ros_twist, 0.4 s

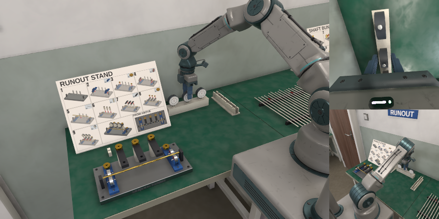R 673 116 81, 1 0 -100, -100 -1 -1, 34. Base. Camera -246 560 668, 79 -28 -55, -37 -93 -6

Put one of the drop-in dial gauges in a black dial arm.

twist: {linear: {x: 0.000, y: 0.000, z: 0.001}, angular: {x: 0.00, y: 0.00, z: 0.00}}
gripper: {position: 0.000}
cmd_vel: {linear: {x: 0.000, y: 0.000}, angular: {z: 0.000}}
